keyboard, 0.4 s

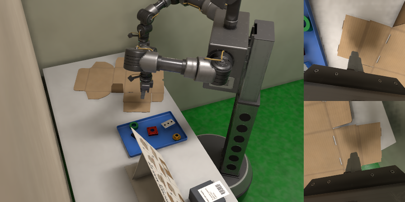R -59 1308 1875, -13 99 5, -5 -5 100, 0. L -38 1307 1464, -13 99 -6, -5 5 100, 0. Base. Camera 1370, 1 68 74, 100 -1 0

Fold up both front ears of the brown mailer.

R> d65 f28 w17 l3 L> d67 f27 s10 l3
